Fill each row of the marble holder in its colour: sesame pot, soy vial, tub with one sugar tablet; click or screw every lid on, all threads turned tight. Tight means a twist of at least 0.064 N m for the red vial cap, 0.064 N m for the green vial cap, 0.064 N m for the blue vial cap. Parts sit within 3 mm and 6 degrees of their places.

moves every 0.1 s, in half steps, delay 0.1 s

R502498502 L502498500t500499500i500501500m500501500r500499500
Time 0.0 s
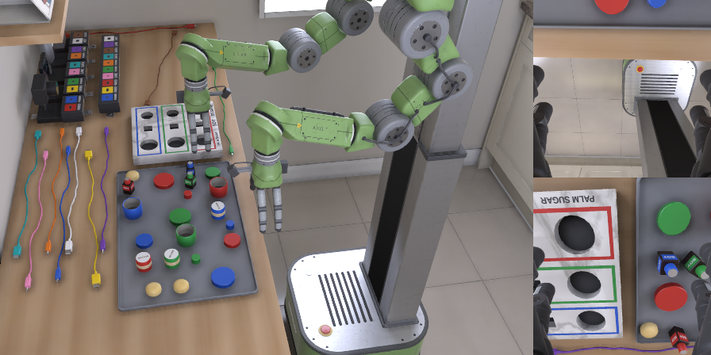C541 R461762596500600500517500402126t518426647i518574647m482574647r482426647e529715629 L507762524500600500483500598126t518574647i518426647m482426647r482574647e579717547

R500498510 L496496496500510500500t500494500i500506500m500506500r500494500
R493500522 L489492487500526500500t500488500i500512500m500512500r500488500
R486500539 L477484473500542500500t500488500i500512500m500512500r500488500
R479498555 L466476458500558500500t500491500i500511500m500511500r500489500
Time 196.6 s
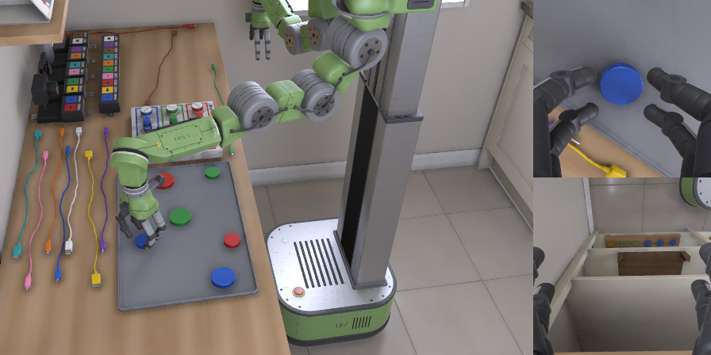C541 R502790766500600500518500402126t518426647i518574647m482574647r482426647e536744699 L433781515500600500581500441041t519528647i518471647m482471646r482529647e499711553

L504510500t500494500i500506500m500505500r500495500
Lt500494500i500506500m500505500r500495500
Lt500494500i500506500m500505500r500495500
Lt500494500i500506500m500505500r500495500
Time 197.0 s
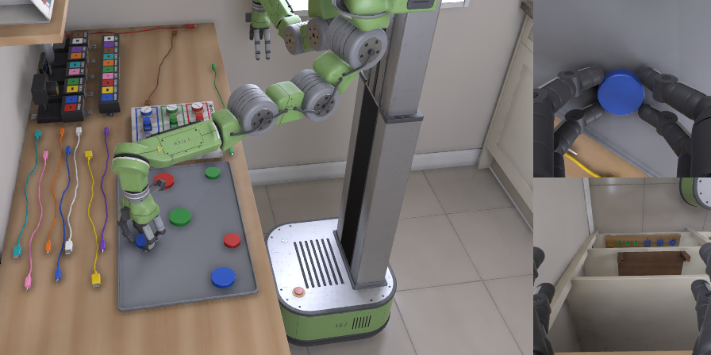C541 R502790766500600500518500402126t518426647i518574647m482574647r482426647e536744699 L433784515500600500581500441027t519520647i518477647m482477646r482523646e499712553

Lt500499499i500501499m500499500r500495500
L502502500t500497499i500503499m500502500r500499500
L502500500t500488495i500516494m500515495r500487495
L502490500t500479491i500529488m500529488r500475488
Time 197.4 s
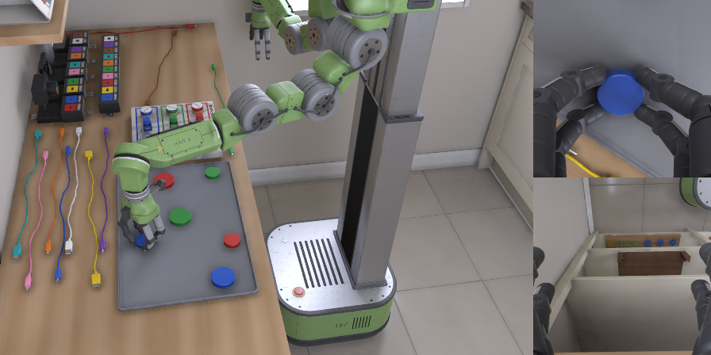C541 R502790766500600500518500402126t518426647i518574647m482574647r482426647e536744699 L433784515500600500581500441024t519518647i518479647m482477647r482520647e499712553

L502476500t499474487i500537481m500537481r500466482
L502454502i500535482
L502438508m500533483
L499428530
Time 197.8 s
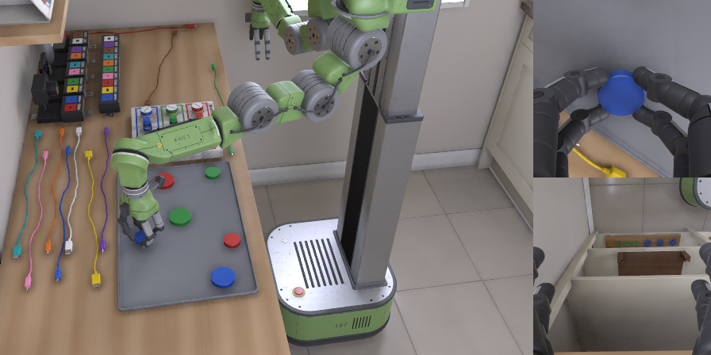C541 R502790766500600500518500402126t518426647i518574647m482574647r482426647e536744699 L433778515500600500581500441017t520515646i518482646m482481646r482517645e500708554

L495430556500498500500
L492454582
L489482600
L487498606502498498500
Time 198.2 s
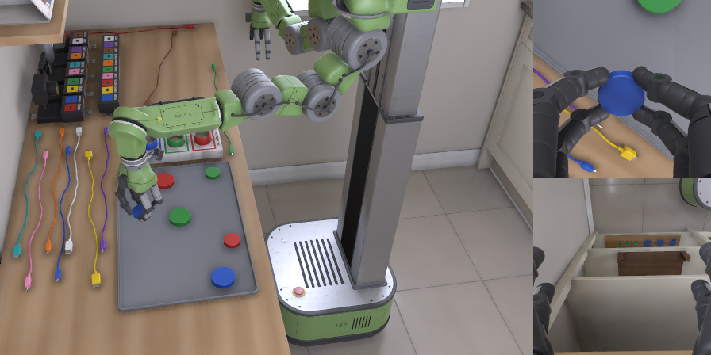C541 R502790766500600500518500402126t518426647i518574647m482574647r482426647e536744699 L431766528500600499581500442017t520515646i518482646m482481646r482517645e502705563

L487500606
L487500606
L487500606500498500500
L489498606
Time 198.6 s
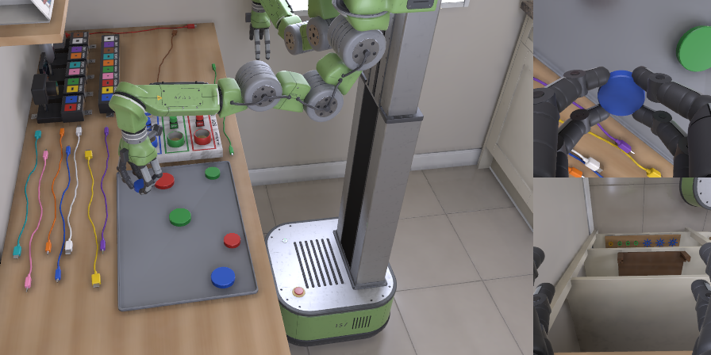C541 R502790766500600500518500402126t518426647i518574647m482574647r482426647e536744699 L428766548500600500582500443017t520515646i518482646m482481646r482517645e502706571

L489498604502498500500
L487500604502498500500
L487500604
L487500604
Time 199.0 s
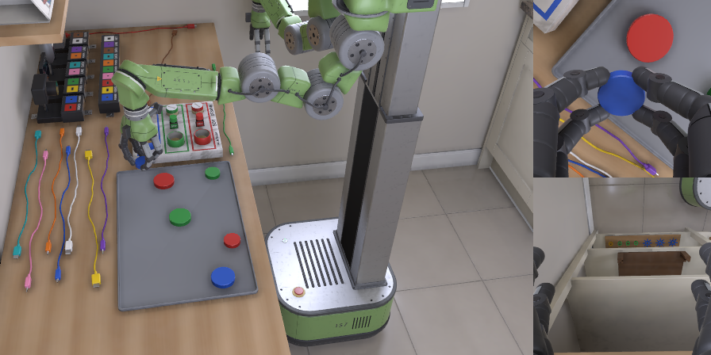C541 R502790766500600500518500402126t518426647i518574647m482574647r482426647e536744699 L425766574500600499583500444017t520515646i518482646m482481646r482517645e502707584

L487498604502498500500
L487498604
L489498604500498500500
L489498604500498500500
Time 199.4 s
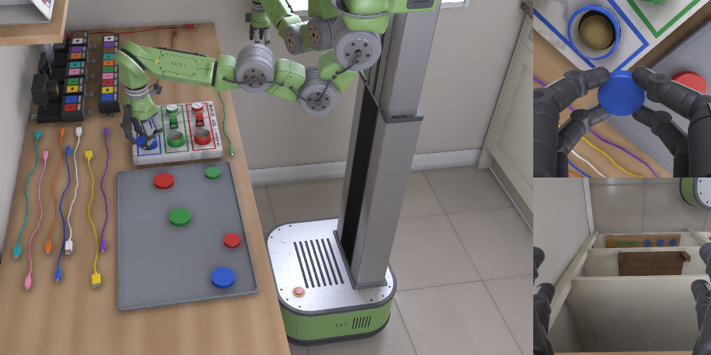C541 R502790766500600500518500402126t518426647i518574647m482574647r482426647e536744699 L422766594500600500584500445017t520515646i518482646m482481646r482517645e500706591

L487498604
L487498604502498502500
L487498602
L487498600502498500500
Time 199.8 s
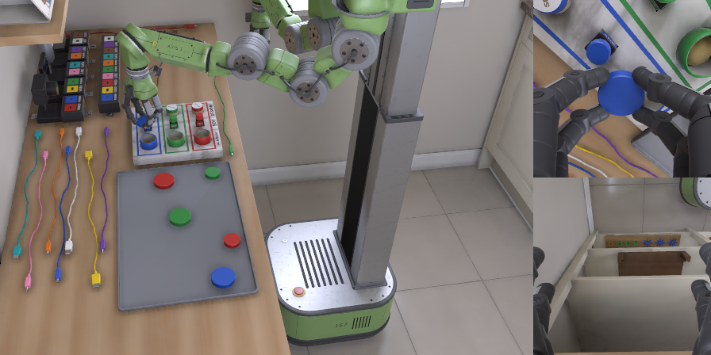C541 R502790766500600500518500402126t518426647i518574647m482574647r482426647e536744699 L419766620500600499585499447017t520515646i518482646m482481646r482517645e494703605

L490500596
L492508576
L496516550500498502500
L499518524
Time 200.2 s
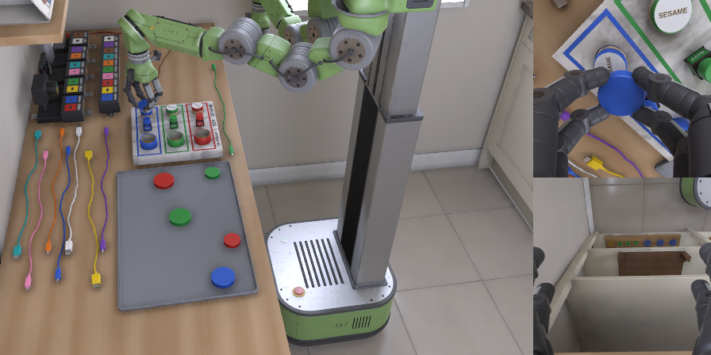C541 R502790766500600500518500402126t518426647i518574647m482574647r482426647e537744699 L417768639501600499585499447017t520515646i518482646m482481646r482517645e489700614

L502518504
L502510498502500502500
hold
L502498498
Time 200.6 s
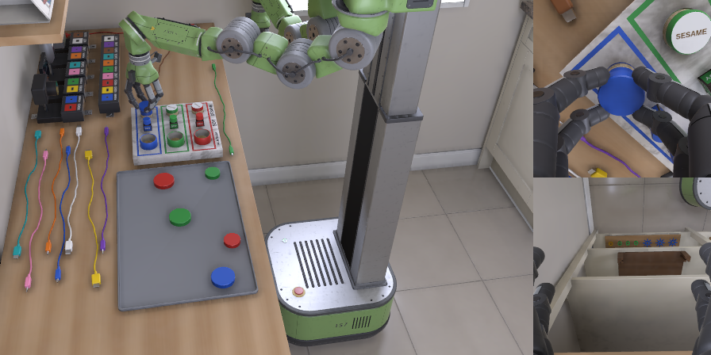C541 R502790766500600500518500402126t518426647i518574647m482574647r482426647e537744699 L416771641500600500586500448017t520515646i518482646m482481646r482517645e489701615

hold
L504500498
L504502498t498477489i501534482m501532483r501468483
L504506496i501534482m501532483r501468483
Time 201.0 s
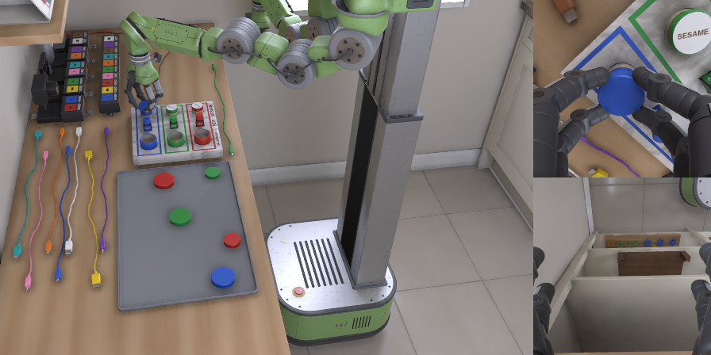C541 R502790766500600500518500402126t518426647i518574647m482574647r482426647e537744699 L416771641500600500585500448017t520515646i518482646m482481646r482517645e489701615

L502512496i501534482m501532483r501468483
L502514498i501534482m501532483r501468483
L504508498i501534482m501532483r501468483
Li501534482m501532483r501468483
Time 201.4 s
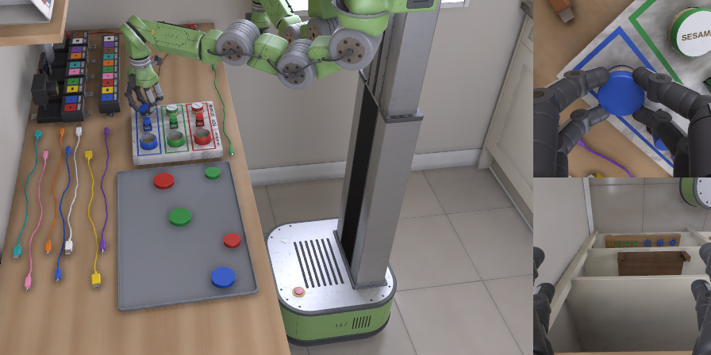C541 R502790766500600500518500402126t518426647i518574647m482574647r482426647e537744699 L416774641500600500586500448017t520515646i518482646m482481646r482517645e489702615

Li501534482m502532483r501468483e498518502
Li502534482m502532483r502468483
Li502534482m502532483r502468483e496510502
Li502534482m502532483r502468483
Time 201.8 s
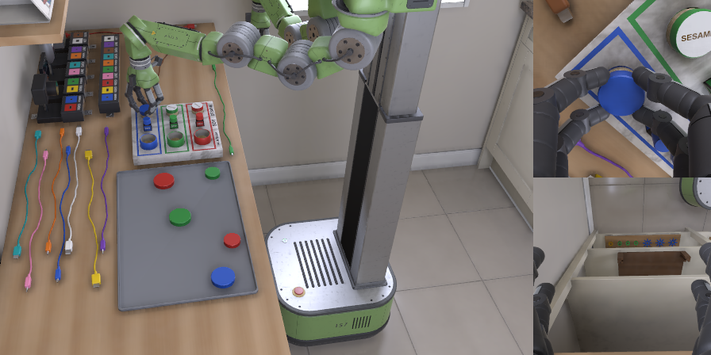C541 R502790766500600500518500402126t518426647i518574647m482574647r482426647e537744699 L416774641500600500585500448017t520515646i518482646m482481646r482517645e489704614

Li502534482m502532483r502468483
L502498498i502534482m502532483r502468483
Li502534482m502532483r502468483
L504502498i502534482m502532483r502468483
L504508498i502534482m502532483r502468483
L502514498i502534482m502532483r502468483
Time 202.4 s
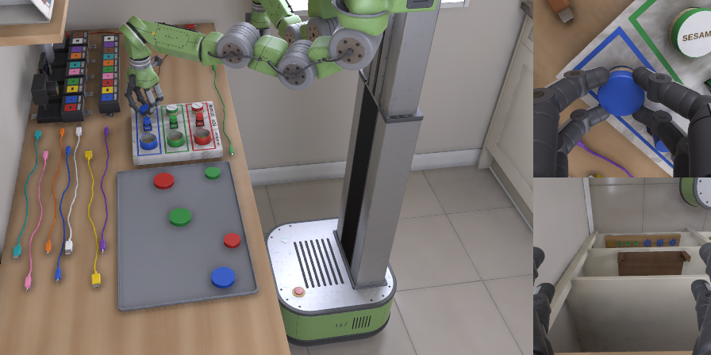C541 R502790766500600500518500402126t518426647i518574647m482574647r482426647e537744699 L416775641500600500585500448017t520515646i518482646m482481646r482517645e489705614

L504522498i502534482m502532483r502468483
L504528498i502533483m502532484r502468483
L504534498i502533483m502532484r502468483
L504536498t499476488r500468484
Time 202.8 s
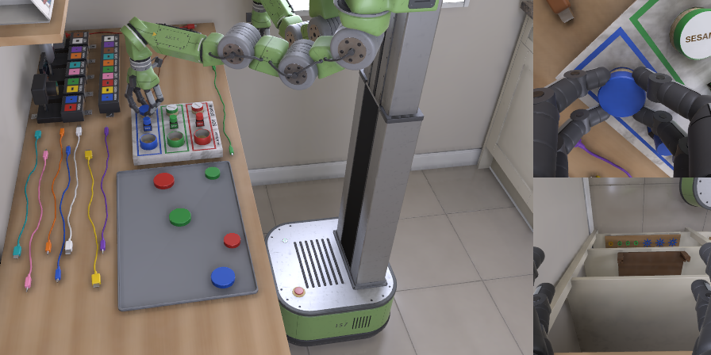C541 R502790766500600500518500402126t518426647i518574647m482574647r482426647e536744699 L416775641499600500586501448017t520515646i518483645m482482645r482518645e488705615

hold
L504524498
L504508496
L504502498
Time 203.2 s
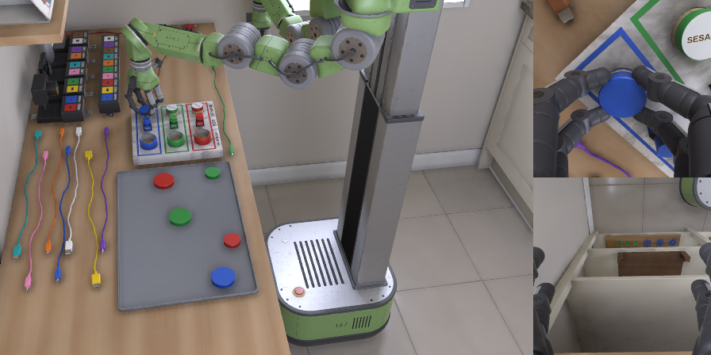C541 R502790766500600500518500402126t518426647i518574647m482574647r482426647e536744699 L416775641499600500586501448016t520515646i518483645m482483645r482518645e489705615

L504502498
hold
hold
hold
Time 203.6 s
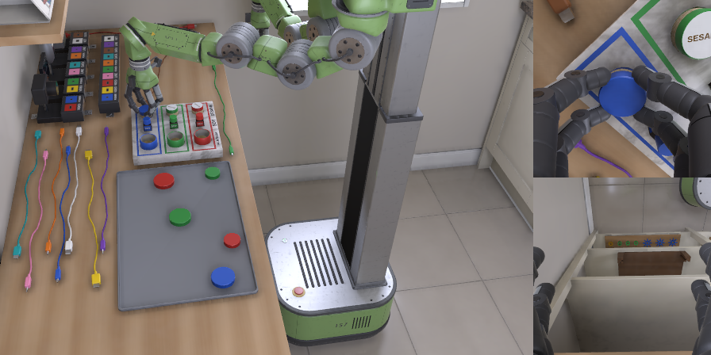C541 R502790766500600500518500402126t518426647i518574647m482574647r482426647e536744699 L416775641500600500585500448016t521515646i518483645m482482645r482518645e489705615

Lt499488495i500518493m500517493r500482493
Lt500501500i500501500m500501500r500499500
L506502498i500499500m500499500r500501500
Lt500501500i500499500m500499500r500501500
Lt500501500i500499500m500499500r500501500
Lt500502500i500498500m500499500r500502500
Lt499511500i500491500m500491500r500509500
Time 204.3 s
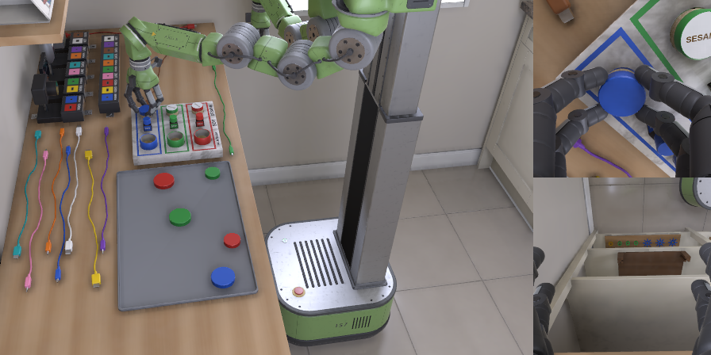C541 R502790766500600500518500402126t518426647i518574647m482574647r482426647e537744699 L416775641500600500585500448022t521518646i518480646m482479645r482521646e489705615

Lt498519499i500483500m500483500r500517500
Lt498522499i500479500m500477500r500521500
Lt499516500m500483501r500517501
Lt499508501i500491501m500492501r500508501
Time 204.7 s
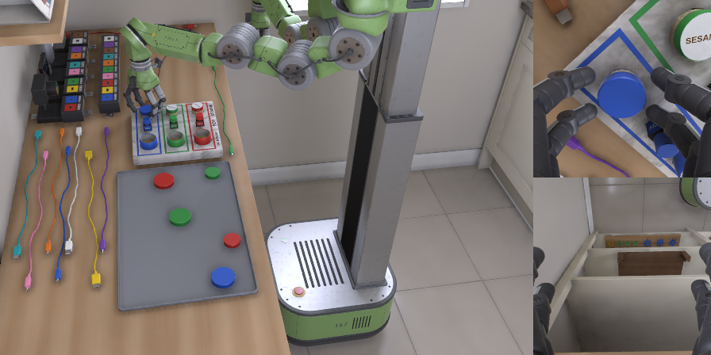C541 R502790766500600500518500402126t518426647i518574647m482574647r482426647e537744699 L416776641500600500585500448059t519538646i518463646m482462646r482538646e489705615

hold
hold
hold
L502492498500498500500
L502482496500494500500
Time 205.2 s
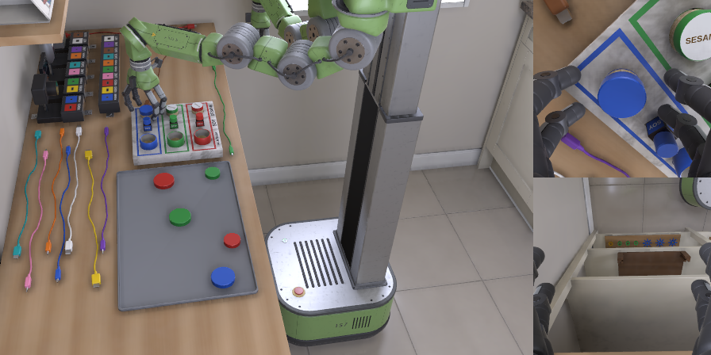C541 R502790766500600500518500402126t518426647i518574647m482574647r482426647e537744699 L416776641500600500586500448070t518543647i518457647m482457647r482542647e489705615

L509470488500492500500
L515464473500490500500
L527464447500488500500
L538474422500488500500
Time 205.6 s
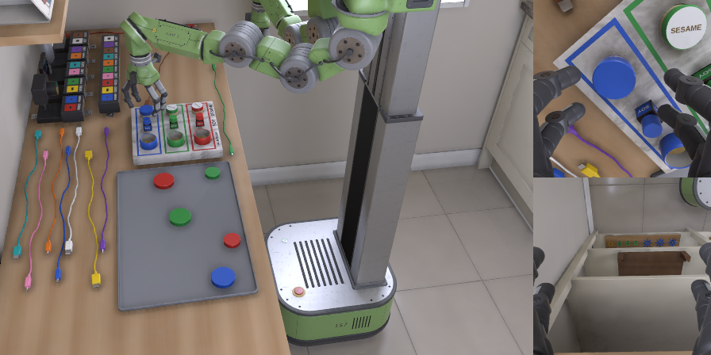C541 R502790766500600500518500402126t518426647i518574647m482574647r482426647e537744699 L419768635500600500589500455070t518543647i518457647m482457647r482542647e493703611

L544484406500488500500
L547492402500488498500
L545496402500488498500
L545500404500488498500
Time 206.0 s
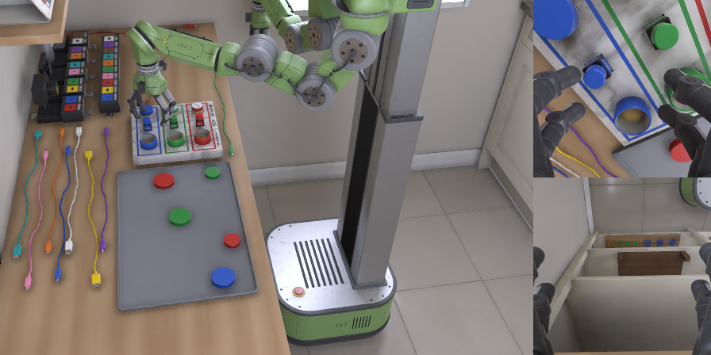C541 R502790766500600500518500402126t518426647i518574647m482574647r482426647e537744699 L427766618499600500593501462070t518543647i518457647m482457647r482542647e501707602

L545500404500488498500
L547500402498488498500
L547500402498488498500
L545500404500488498500
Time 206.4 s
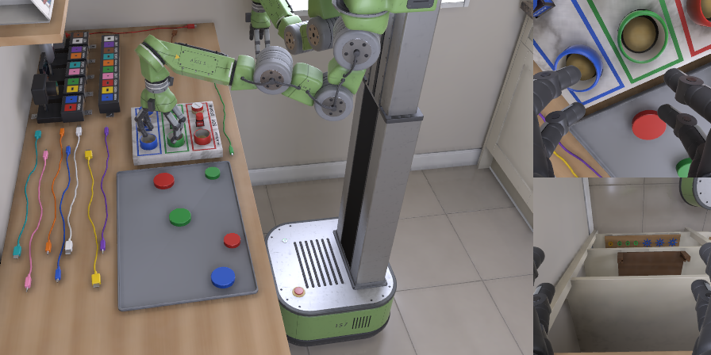C541 R502790766500600500518500402126t518426647i518574647m482574647r482426647e536744699 L437766594500600500596500472070t518543647i518457647m482457647r482542647e514710591

L545500402500488500500
L545500402498486500500
L545500404498488498500
L544500406500488498500
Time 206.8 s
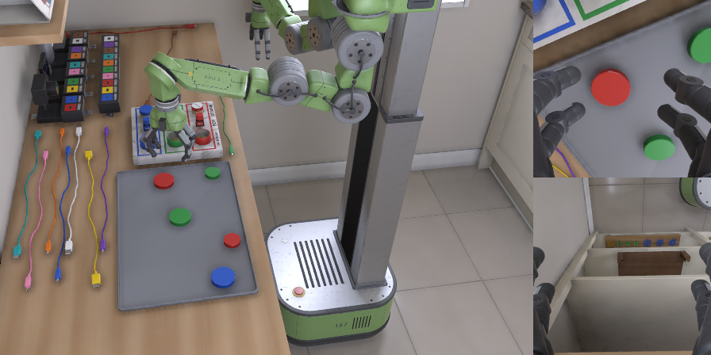C541 R502790766500600500518500402126t518426647i518574647m482574647r482426647e536744699 L446766573500600500598500481070t518543647i518457647m482457647r482542647e522714583

L544500406500488500500
L545500404498488500500
L545500404498488498500
L544500406500488498500
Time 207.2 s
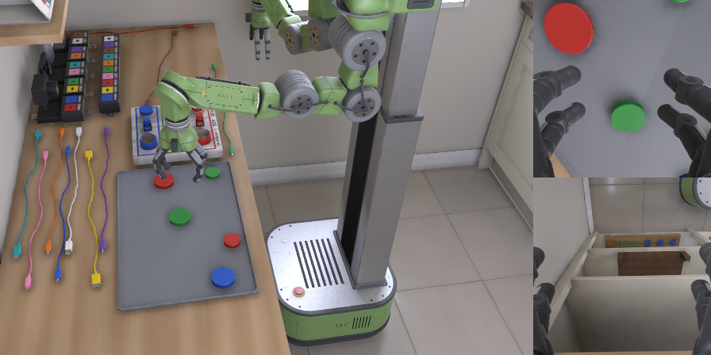C541 R502790766500600500518500402126t518426647i518574647m482574647r482426647e536744699 L455766553500600500599500490070t518543647i518457647m482457647r482542647e526718577

L544500406500488500500
L545500404498488500500
L544498406498488500500
L544498406498488500500
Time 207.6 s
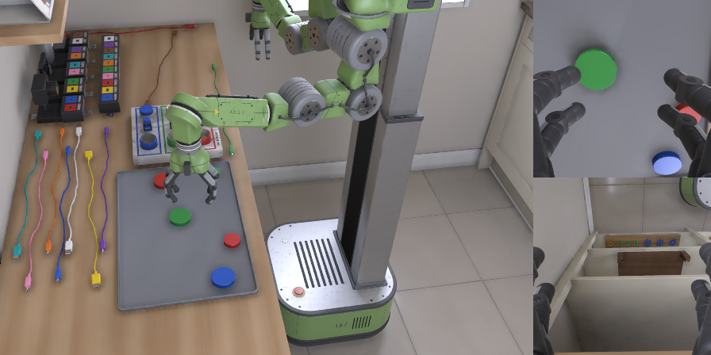C541 R502790766500600500518500402126t518426647i518574647m482574647r482426647e536744699 L463766535500600501600500498070t518543647i518457647m482457647r482542647e529719572

L544500406498488500500
L544500406498486500500
L544500406500486500500
L542500406500488500500
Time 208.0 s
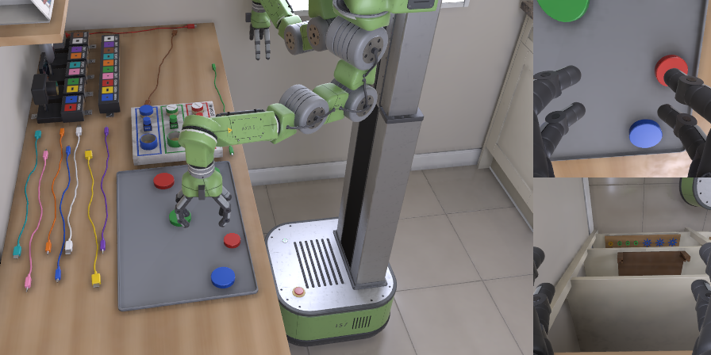C541 R502790766500600500518500402126t518426647i518574647m482574647r482426647e536744699 L473766512500600501600500509070t518543647i518457647m482457647r482542647e530718561

L542506406498488500500
L544516408498488500500
L538526422498488500500
L529534441498488500500
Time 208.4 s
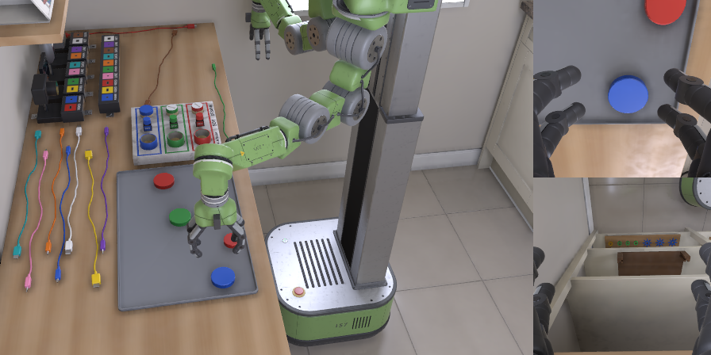C541 R502790766500600500518500402126t518426647i518574647m482574647r482426647e536744699 L481770492500600501598500518070t518543647i518457647m482457647r482542647e530718550

L518536465498490500500
L509530484498492500500
L502520496496494500500
hold
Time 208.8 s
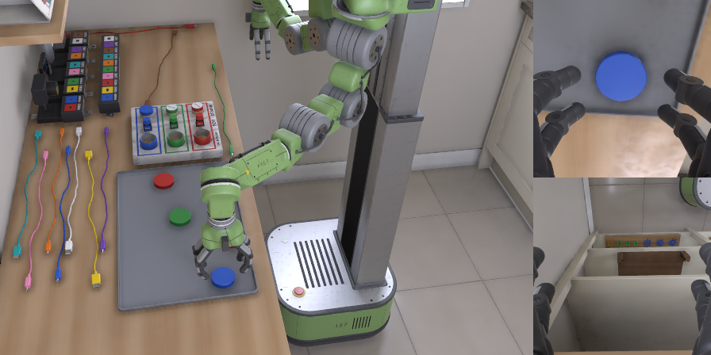C541 R502790766500600500518500402126t518426647i518574647m482574647r482426647e536744699 L483776487500600500597500524070t518543647i518457647m482457647r482542647e530721548

hold
hold
hold
hold
L500498504
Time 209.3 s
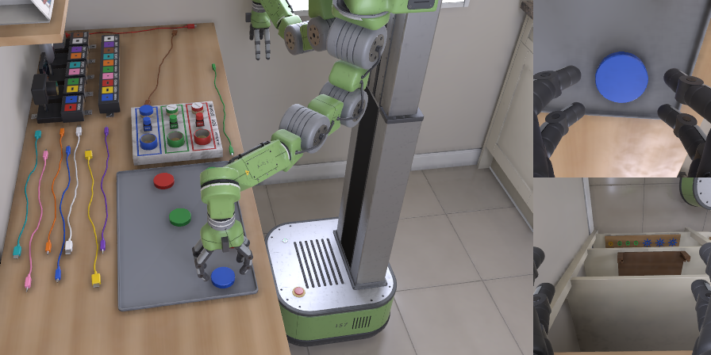C541 R502790766500600500518500402126t518426647i518574647m482574647r482426647e536744699 L483777487500600500597500524070t518543647i518457647m482457647r482542647e530721548

hold
L502498502
hold
hold
L502512500t500495500i500505500m500505500r500495500
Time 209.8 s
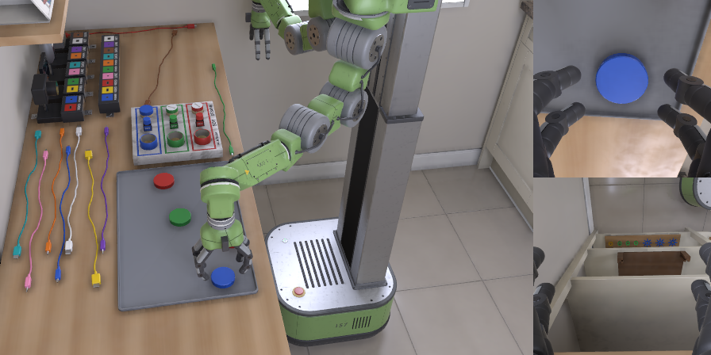C541 R502790766500600500518500402126t518426647i518574647m482574647r482426647e536744699 L483777487500600500597500524070t518543647i518457647m482457647r482542647e530721548

L502526500502500500500
L502534502t500495500m500505500
L502530500t500495500i500505500m500505500r500495500
L502520500t500495500i500505500m500505500r500495500
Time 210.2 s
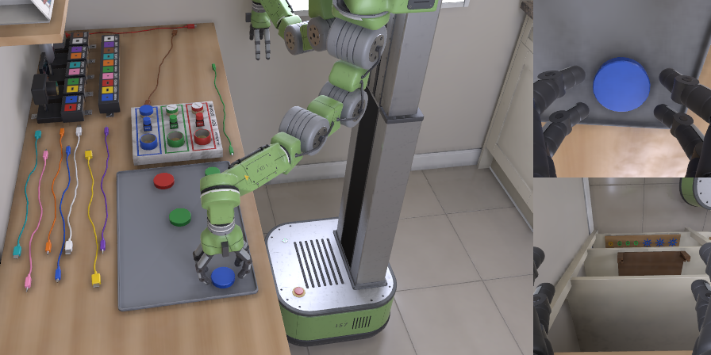C541 R502790766500600500518500402126t518426647i518574647m482574647r482426647e536744699 L483782487501600501597499524060t518538647i518461647m482462647r482538647e530724548

L502510500t500495500i500505500m500505500r500495500
Lt500495500i500506500m500505500r500495500
Lt500495500i500505500m500505500r500495500
L504502502500500500500t500495500i500506500m500505500r500495500
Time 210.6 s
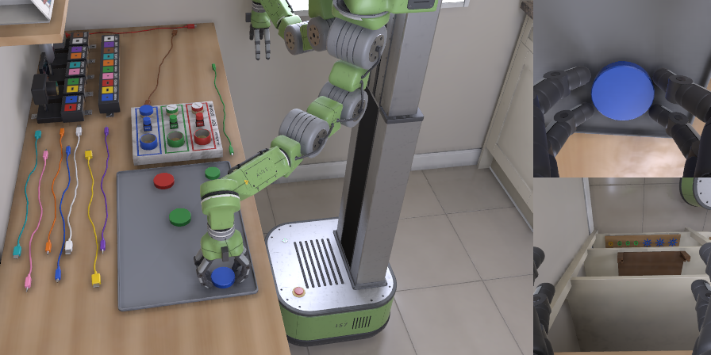C541 R502790766500600500518500402126t518426647i518574647m482574647r482426647e536744699 L483784487500600500597500524049t518532647i518467647m482467647r482533647e530725548

Lt500494500i500506500m500505500r500494500
Lt500494500i500506500m500505500r500494500
L502500502t500500499i500501500m500500499r500494500
L502490502500504500500t500494498i500509498m500509498r500492498
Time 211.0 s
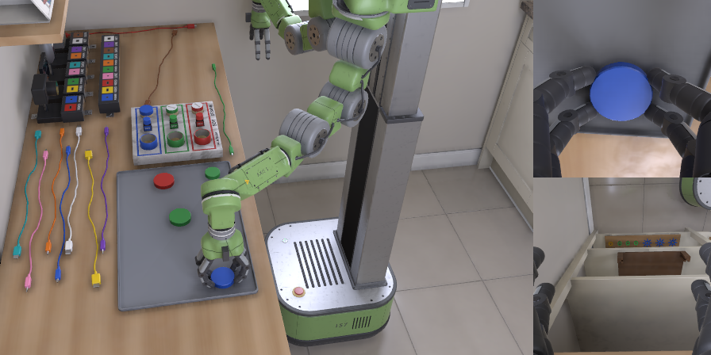C541 R502790766500600500518500402126t518426647i518574647m482574647r482426647e536744699 L483784487500600500597500524042t518528647i518470647m482469647r482528647e530725548

L500478506500510500500t500484495i500524493m500524493r500479493
L491464520500514500500t500475491i500536485m500536486r500467486
L482458541500518500500t500474490i500538484m500537485r500465484
L467464567500520500500i500536484
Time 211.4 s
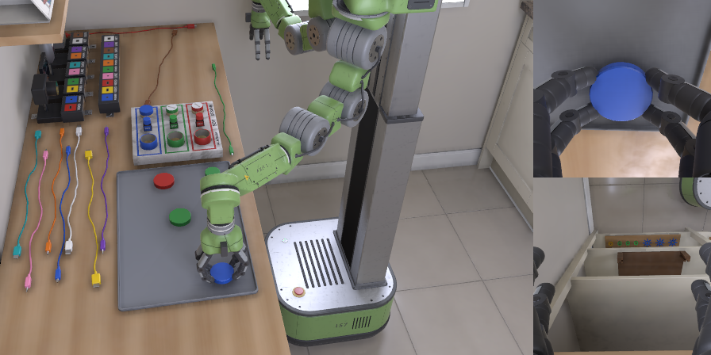C541 R502790766500600500518500402126t518426647i518574647m482574647r482426647e536744699 L482779490500600500599500517037t519526646i518473647m482472646r482527647e530723551

L458472586500520500500
L451482596500520500500
L449488598502520500500
L449492598502518500500
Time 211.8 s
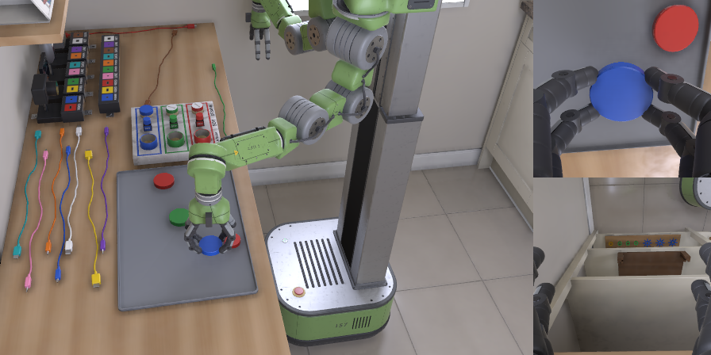C541 R502790766500600500518500402126t518426647i518574647m482574647r482426647e536744699 L472774508500600499600500501037t519525646i518473646m482472646r482526646e529722561

L451494598502518500500
L451496598502520500500
L451494596502520500500
L449492596502520500500
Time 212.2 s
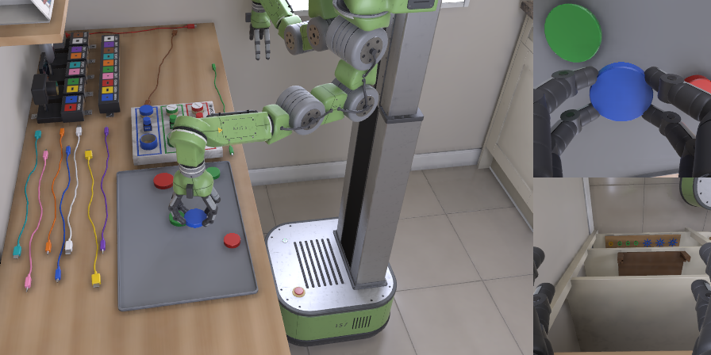C541 R502790766500600500518500402126t518426647i518574647m482574647r482426647e536744699 L462773530500600500599500487037t519525646i518473646m482472646r482526646e527721570

L451494598502520500500
L451494596502518500500
L451494596502518500500
L451494596500520502500
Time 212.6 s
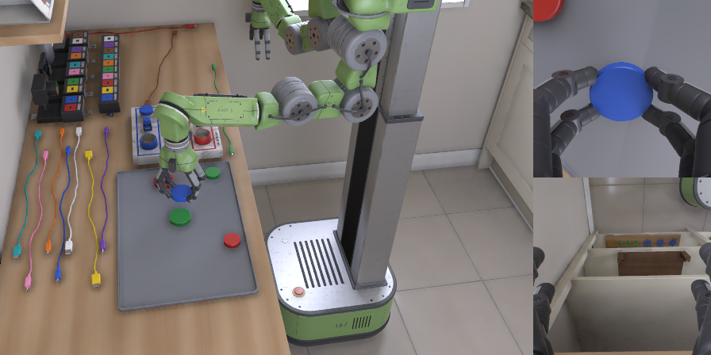C541 R502790766500600500518500402126t518426647i518574647m482574647r482426647e536744699 L451771551501600500596499473037t519525646i518473646m482472646r482526646e522719576

L451494596500520502500
L451494596502520500500
L451494596502520500500
L452492594502518502500
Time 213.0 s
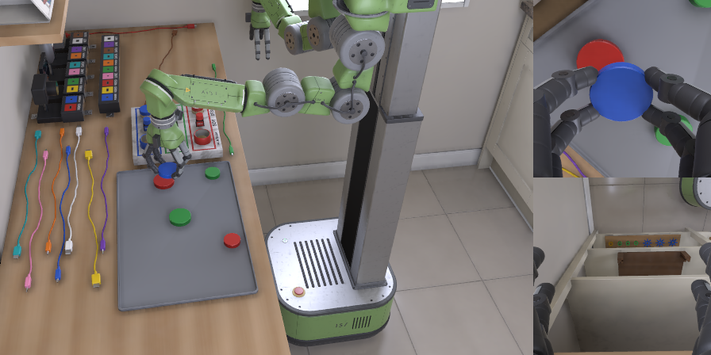C541 R502790766500600500518500402126t518426647i518574647m482574647r482426647e536744699 L440771572501600500591499459037t519525646i518473646m482472646r482526646e514717583

L452492594502518502500
L452494594502520500500
L454496590500520502500
L462498576500520502500
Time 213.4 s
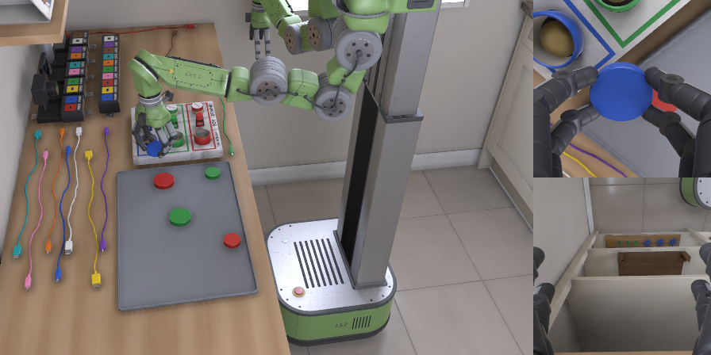C541 R502790766500600500518500402126t518426647i518574647m482574647r482426647e536744699 L429770593501600500584499446037t519525646i518473646m482472646r482526646e504713592

L471500559502520502500i501536484m501535485r501465484
L482504535502516502500i501536484m501535485r501465484
L493508518502510502500i501536484m501535485r501465484
L500506504500506500500i501536484m501535485r501465484
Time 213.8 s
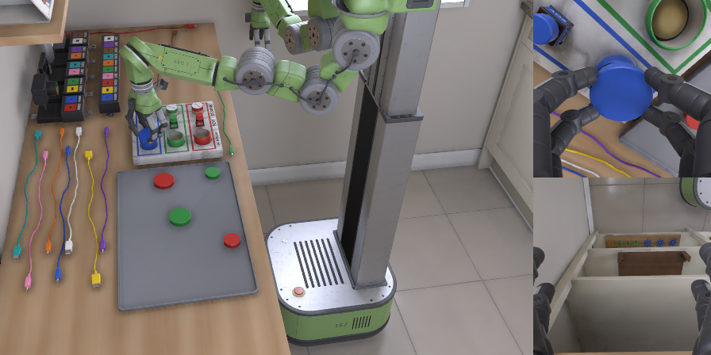C541 R502790766500600500518500402126t518426647i518574647m482574647r482426647e537744699 L423770605501600500577499436037t519525646i518473646m482472646r482526646e500712596

Li501536484m501535485r501465484
L502498498502500502500i501536484m501535485r501465484
Li502536484m502535485r501465484
Li502536484m502535485r502465484e494526502
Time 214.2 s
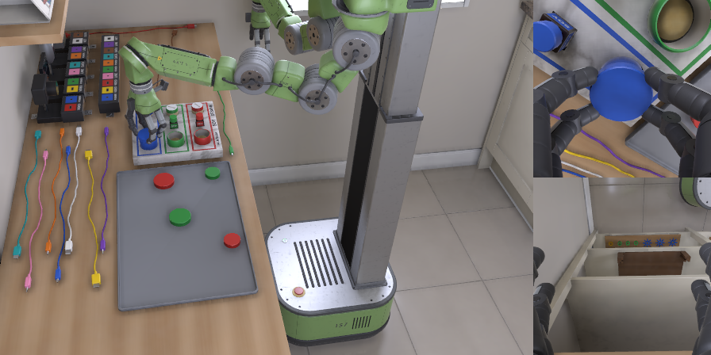C541 R502790766500600500518500402126t518426647i518574647m482574647r482426647e536744699 L423771605500600500576500434037t519525646i518473646m482472646r482526646e500712596

L502498498500500500500i502536484m502535485r502465484
Li502536484m502535485r502465484
L502500498i502536484m502535485r502465484
L502502498i502536484m502535485r502465484
